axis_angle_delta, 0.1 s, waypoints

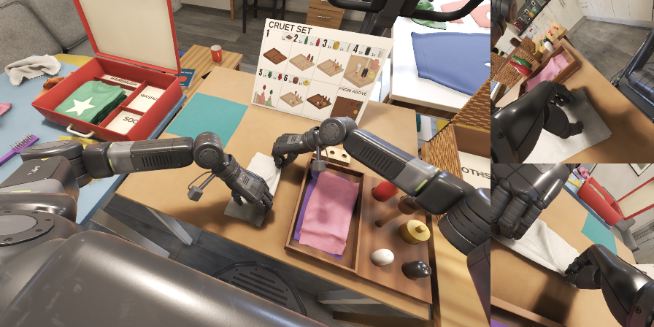R 474 54 27, 0 6 -100, 3 100 6, 0, tips 14 42 125, 22 52 126, 3 50 127, -13 47 122, -28 49 109. L 305 104 23, 0 -4 -100, 8 100 -4, 49, tips 16 -18 124, 21 -81 125, 4 -85 125, -12 -84 122, -27 -86 109. Base. Head 20 54. Camera 80 26 609, 51 20 -84, 34 -94 -1

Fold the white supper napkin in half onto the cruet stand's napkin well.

right position: 0.0 0.0 0.0; gripper: 0.0; thumb: 0.4 2.3 -0.9; index: -0.2 -1.3 -0.5; middle: 0.1 -0.9 -0.4; ring: 0.0 0.0 0.0; little: 0.0 0.0 0.0
left position: 0.0 0.0 0.6; rotation: -0.93 0.36 0.00 0.2; gripper: 6.1; thumb: -0.1 0.9 0.0; index: 0.0 -0.3 0.0; middle: 0.0 0.1 0.0; ring: 0.0 0.0 0.1; little: 0.0 -0.1 0.1
base: 0.0 0.1 0.0
head: -0.1 0.0
